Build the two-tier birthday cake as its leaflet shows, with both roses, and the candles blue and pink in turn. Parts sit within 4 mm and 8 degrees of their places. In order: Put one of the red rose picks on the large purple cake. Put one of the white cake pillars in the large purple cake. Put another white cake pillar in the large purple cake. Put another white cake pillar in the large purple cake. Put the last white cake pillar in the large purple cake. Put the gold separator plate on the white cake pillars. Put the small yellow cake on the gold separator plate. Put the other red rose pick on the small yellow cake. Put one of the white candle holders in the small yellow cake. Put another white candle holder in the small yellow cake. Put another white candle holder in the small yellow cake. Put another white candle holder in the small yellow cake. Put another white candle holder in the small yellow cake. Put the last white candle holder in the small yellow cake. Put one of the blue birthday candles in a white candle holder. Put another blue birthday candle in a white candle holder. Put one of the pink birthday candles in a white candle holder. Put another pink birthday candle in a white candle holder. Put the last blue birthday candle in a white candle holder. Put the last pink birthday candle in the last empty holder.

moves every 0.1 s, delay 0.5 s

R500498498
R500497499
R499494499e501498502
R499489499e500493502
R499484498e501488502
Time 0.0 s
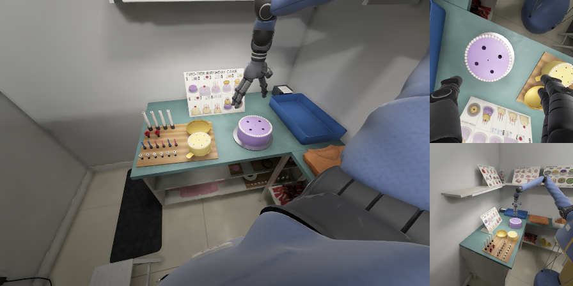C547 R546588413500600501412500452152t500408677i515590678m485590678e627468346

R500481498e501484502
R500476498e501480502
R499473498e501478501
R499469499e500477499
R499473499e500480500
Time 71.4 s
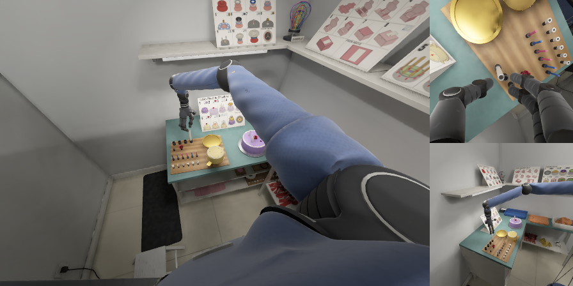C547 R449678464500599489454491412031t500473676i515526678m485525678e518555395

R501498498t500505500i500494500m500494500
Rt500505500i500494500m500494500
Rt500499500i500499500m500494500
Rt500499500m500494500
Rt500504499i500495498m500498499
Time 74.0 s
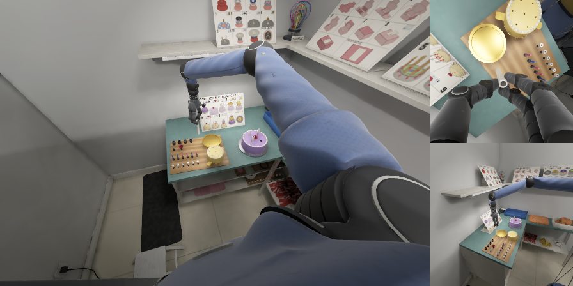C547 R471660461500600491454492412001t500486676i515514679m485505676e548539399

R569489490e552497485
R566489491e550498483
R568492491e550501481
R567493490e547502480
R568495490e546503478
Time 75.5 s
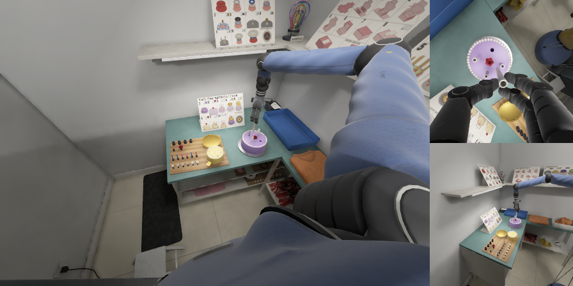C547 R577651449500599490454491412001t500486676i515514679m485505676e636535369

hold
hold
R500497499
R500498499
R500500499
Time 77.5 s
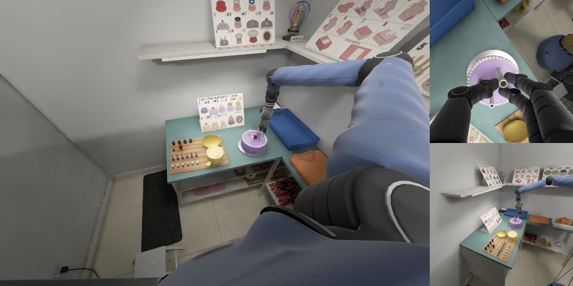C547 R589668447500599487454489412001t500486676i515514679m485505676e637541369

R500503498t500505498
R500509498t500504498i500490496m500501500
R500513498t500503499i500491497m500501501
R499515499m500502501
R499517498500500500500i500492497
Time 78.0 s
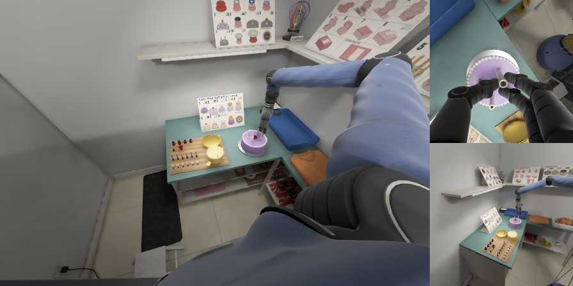C547 R589669447500599487454489412001t500486676i515514679m485505676e637541369

R500518497t500504499e490506507
R500517498i500493497
R500515499t500503499m500501500
R500512498
R500511497500500499500
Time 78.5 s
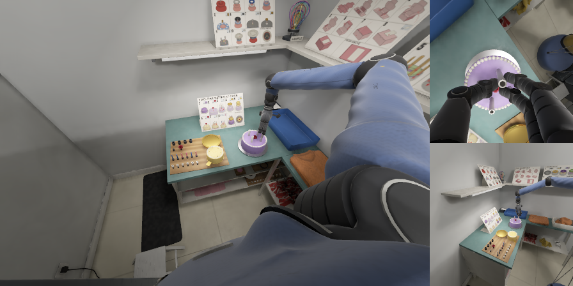C547 R589675448500599487454489412003t500484677i515514679m485506676e635543370

R499505498e494510505
R499501498e496508503
hold
R500499498i500494498
Rt500503499i500495498m500501501
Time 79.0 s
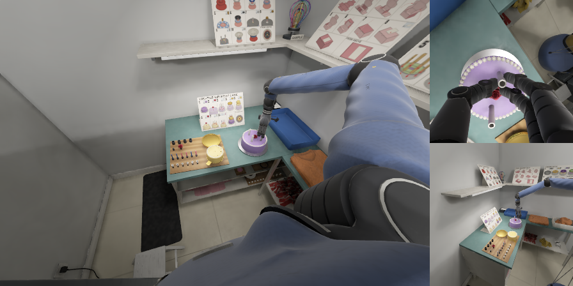C547 R590683447500599487454488412004t500484677i515513679m485507676e633544372

Rt500488504i500510503m500517506
Rt500461506i500537505m500541507
Rt500425496i500584493m500585495
Rt500415480i500591481m500591482
Ri500568477m500563482
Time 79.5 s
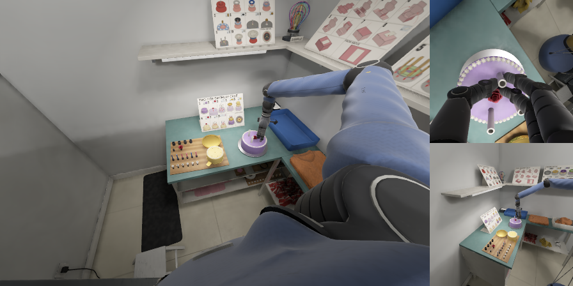C547 R589687447501599487454489412004t500484677i515513679m485507676e632548373

Rt500466481m500529487
Rt500485490i500513491m500516490
hold
Rt500496496i500503498m500508494
Rt500505504i500498501m500501499
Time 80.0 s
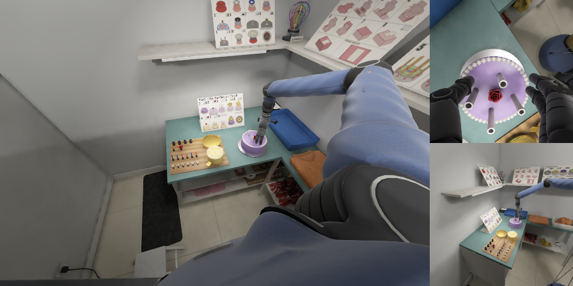C547 R589687447501599487454489412144t500417677i515584679m485581679e632548373

R500491499t500516513i500489508m500490506
R499483499t500514512i500487509m500487508
R495475499t500508506i500489508
R490471499t500505503i500491506m500491506
R475476502500501500500
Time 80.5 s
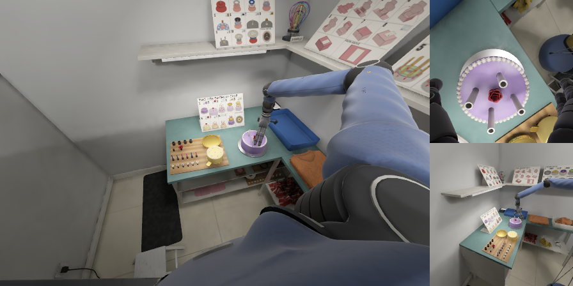C547 R589687447501599487454489412152t500381657i515618660m485618661e632548373

R459486504i500497501m500499500
R444495507500503500500t500505503i500496502m500498501e466498524
R437500508501504500500t500501500i500499500m500498501e463500525
R434502508503506500500m500498502e462504523
R434504507503507500500t500498499e462507523
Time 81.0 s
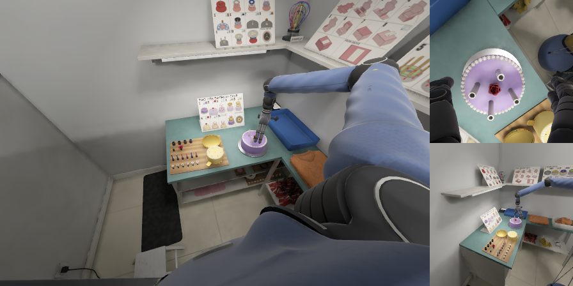C547 R588678447501599487454489412152t500395669i515605670m485605669e634545371

R436507506504508500500e461509521
R436509506504509500500e459511521
R436512506504510500500e456513520
R435513508504509500500e454514518
R437516507504508500500e451517518
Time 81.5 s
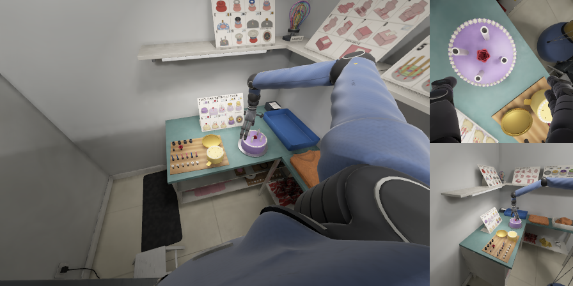C547 R560676451500599489448491415152t500399671i515600672m485601671e619544381

R438518507504508500500e449519516
R440521507504507500500
R445529505503505500500
R456530504502504500500
R470531503
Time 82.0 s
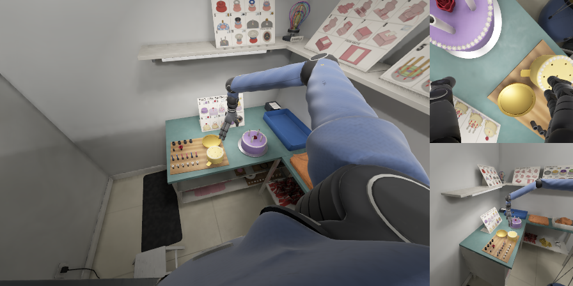C547 R523681456500600495434496425152t500398670i515600672m485601672e592549393

R485526501502501501500
R494520499
R501511499
hold
hold
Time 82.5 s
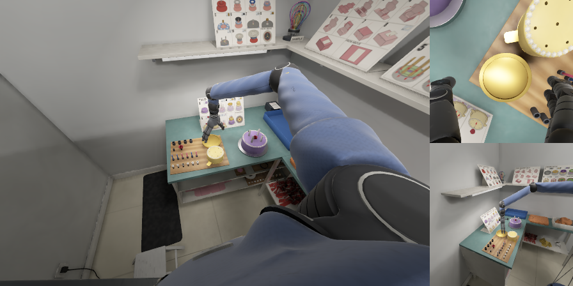C547 R498695460500600499427499432152t500398670i515600672m485601672e572559397

hold
R499503498t500502501m500498501
R499507498t500506503i500497502m500494503
R500511497
R500511498500499499500m500496503e489508499
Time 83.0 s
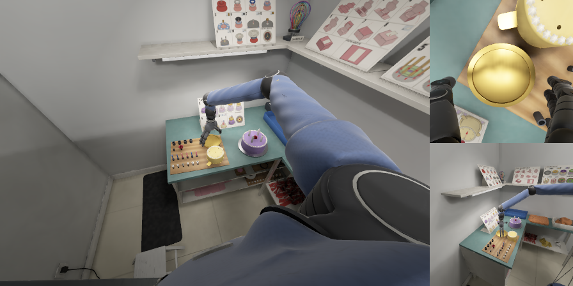C547 R494705460499600500426500432152t500398670i515600672m485601672e566565397

R500511498t500501501i500497502e487508500
R499508499500500500500t500501501i500497502
Rt500502501m500496501
R500500498t500501501m500499500
Rt500503501i500498501m500496501
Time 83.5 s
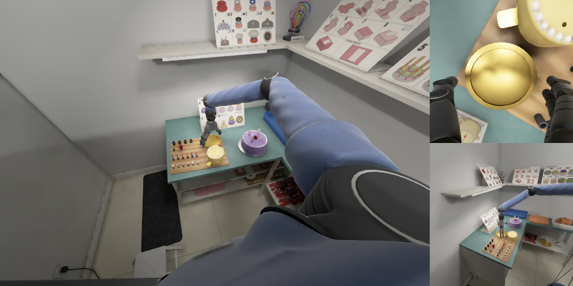C547 R494708460499600500426500432152t500402673i515599673m485597674e566567397

Rt500499500i500500501m500502499
Rt500503502i500497502m500499501
Rt500504502i500496503m500492502
Rt500506502i500493502m500498502
Rt500504501i500493501m500497501
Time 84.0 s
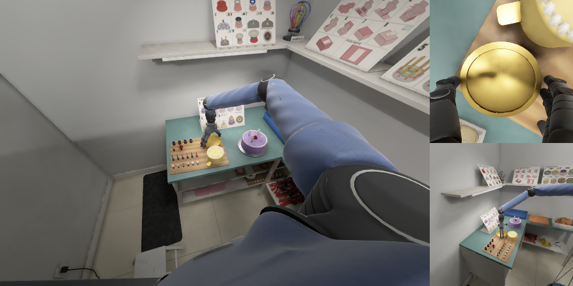C547 R494712460500600500427500432152t500404674i515595675m485593676e564569397

Rt500498499m500499500
Rt500500501i500500501m500497501
Rt500505503i500498502m500495502
Rt500511505i500493504m500492503
R500497499t500512504
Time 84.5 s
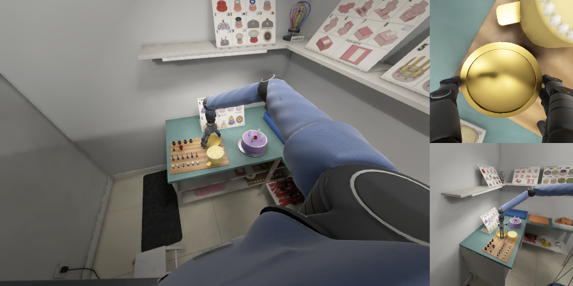C547 R494712460500600500427500432152t500409676i515590678m485590678e564569397

R500489499i500492503m500491503
R500479499i500492502
R505465499i500491502
R513455497i500492502
R524452495e528474499
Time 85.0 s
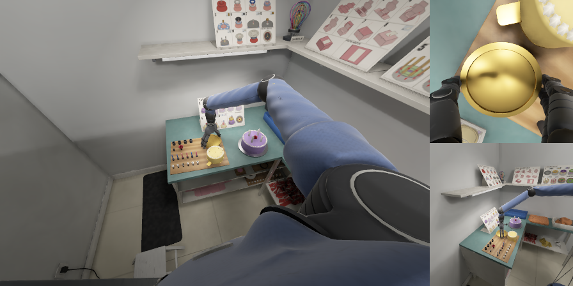C547 R494712460500600500427500432152t500409677i515588679m485587679e564569397

R532456494499501499500e532476495
R539461493499502499500e536480493
R543466493e539483490
R545470493499502500500
R548473492499502500500
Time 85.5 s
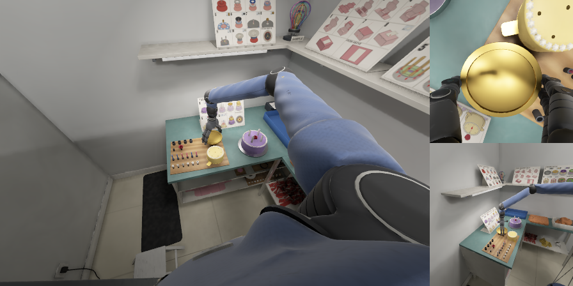C547 R498697460500600501427500432152t500410677i515587679m485587679e571562397

R549475491500502500500
R550478491500502499500e539488485
R550481491499502499500e537491484
R551483491499502500500e536492482
R552488491
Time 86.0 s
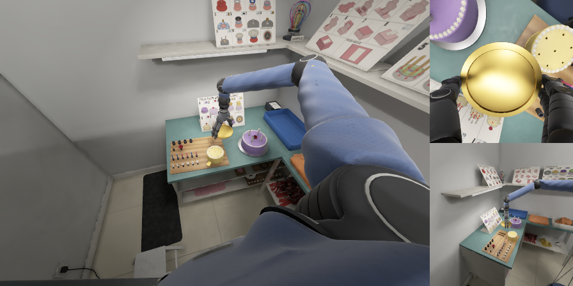C547 R519679457500600500425500434152t500410677i515587679m485587679e592549393

R552489492500501500500
R545498492
R536503493
R520509495
R507512497
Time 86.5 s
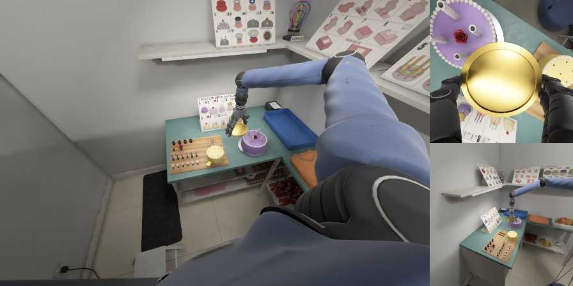C547 R545671453500600500422500437152t500410677i515587679m485587679e615545383

R500508499500500499500
hold
hold
hold
hold
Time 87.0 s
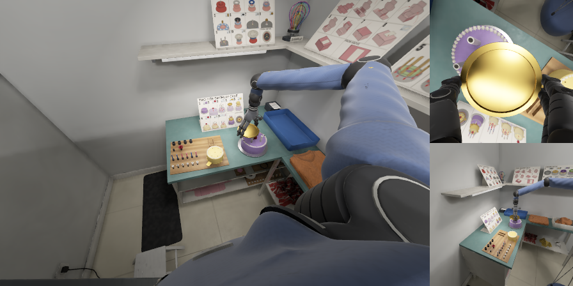C547 R563674451500600500422500437152t500410677i515587679m485587679e629546375

hold
R498498499
hold
hold
hold
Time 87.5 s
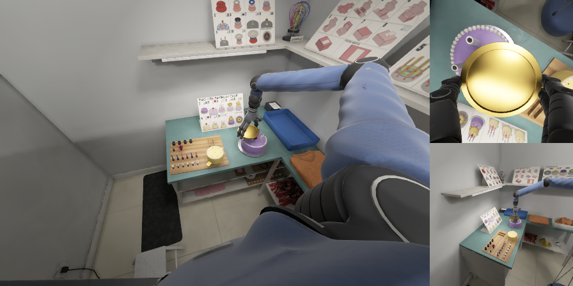C547 R564675451500600500422500437152t500410677i515587679m485587679e629546375

R507497499
R514498501
R520499502
R522500502500501500500
R524500502e505500495
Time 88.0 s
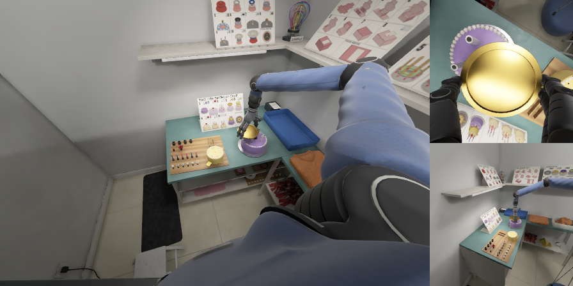C547 R563675451500600500422500437152t500410677i515587679m485587679e629546375

R523500502
R521501502
R517502501
R510500500
hold
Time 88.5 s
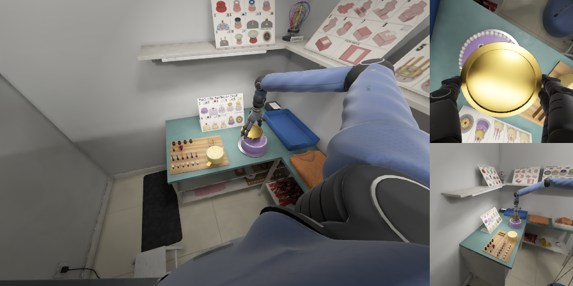C547 R573676452500600500422500438152t500410677i515587679m485587679e633547372

hold
hold
R499499499
R499500499
R499502499
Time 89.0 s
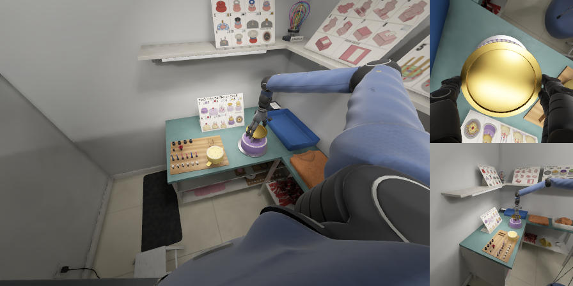C547 R580677454500600500422500438152t500410677i515587679m485587679e635547370

R499502498
R499502498
R500502498
R500502498
R499502498
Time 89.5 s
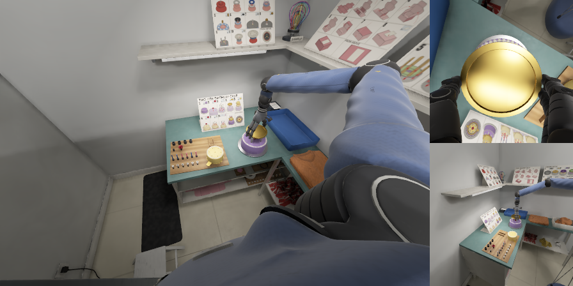C547 R580678454500600500422500438152t500410677i515587679m485587679e635547371

R499502499
R499502499
R500501498
hold
R500498498
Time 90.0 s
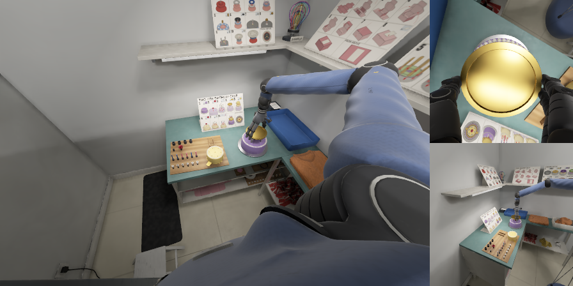C547 R580680454500600500422500438152t500410677i515587679m485587679e635548371

hold
hold
R499499499t500505502i500496501m500496501
Rt500499500i500500501m500500501
Rt500499500i500501500m500501500
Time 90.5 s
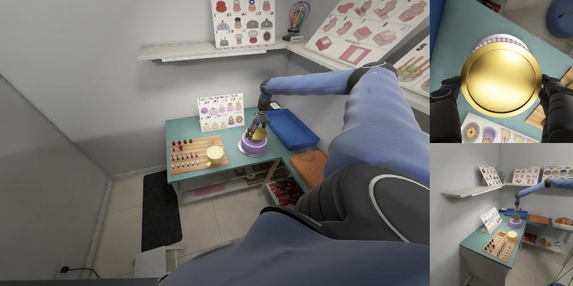C547 R580682454500600500422500438152t500410677i515587679m485587679e634549371

R500498498t500498499i500502499m500502499
Rt500497498i500503498m500503498
Rt500493496i500508496m500508496
Rt500494497
hold
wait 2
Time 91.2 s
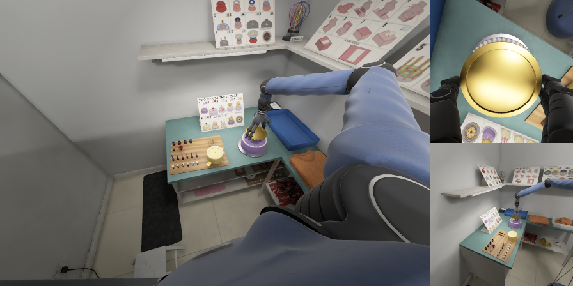C547 R580682454500600500422500438152t500407676i515590678m485590678e634549371

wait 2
R499494498
R499486498
R495479497
R487476493
R473479487500498500500
R457486481500496500500
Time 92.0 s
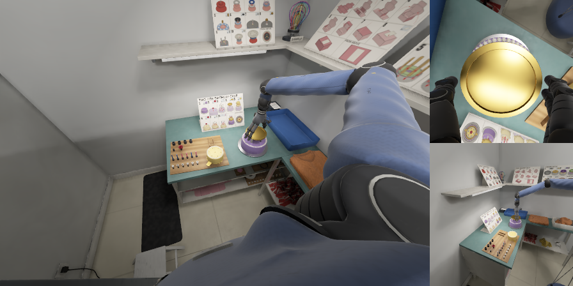C547 R580682454500600500422500438152t500401673i515596675m485597675e635549371

R447493477500494500500
R442498475499491500500
R441501474499488500500e472494519
R440504474500486500500e467494521
R442505474500486500500e467499520
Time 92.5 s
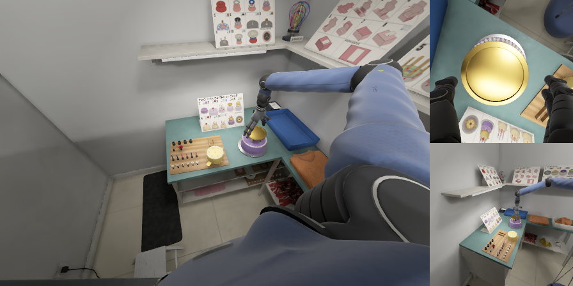C547 R575673451500600501422500437152t500401673i515596675m485597675e635546370

R441508473499485501500e466503520
R442509474499485501500
R443512475500486501500
R445516475500488501500
R449520477500490501500e461510517
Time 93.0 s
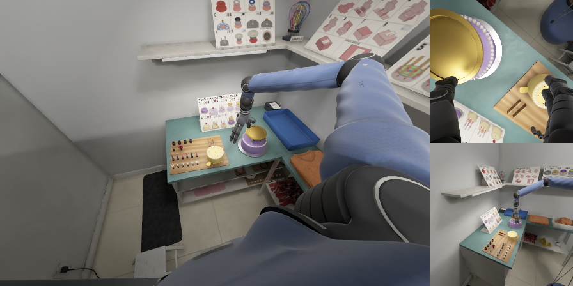C547 R543673438501600501436501423152t500401673i515597675m485597674e621544380

R456523480500493501500
R467525485500495500500
R482524491
R492520495
R499512497
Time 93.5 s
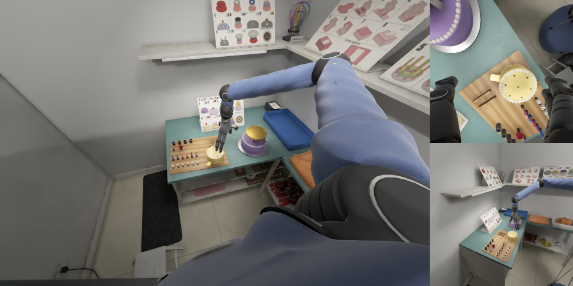C547 R516679426500600500455501411152t500401673i515597675m485597674e606547388

hold
hold
R499498499
hold
hold
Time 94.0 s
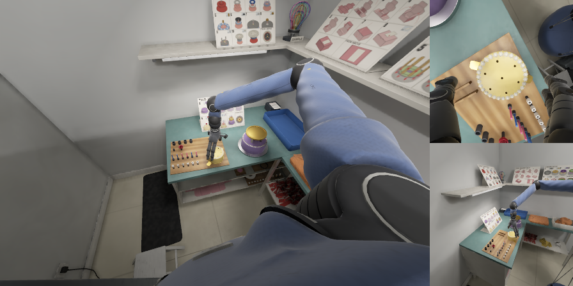C547 R502692420501600500462500407152t500401673i515597675m485597674e592553393

hold
hold
R500499499
hold
hold
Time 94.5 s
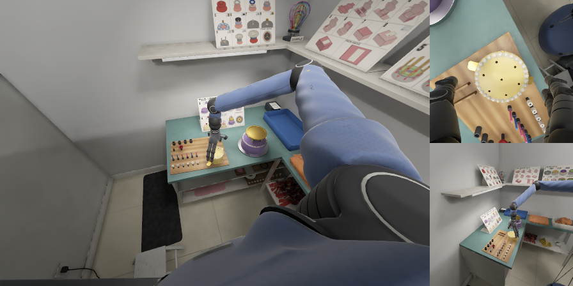C547 R502693420500600500462500407152t500401673i515597675m485597674e592554393

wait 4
R499505498t500513504i500493504m500494504
R499512498i500488504m500489504
R499518497t500512503i500488503m500488503
R499520497500500501500m500489501
R499519498t500500501i500496500m500495500e494511501
R500515498t500501500i500497500m500497500
R500508498t500502500
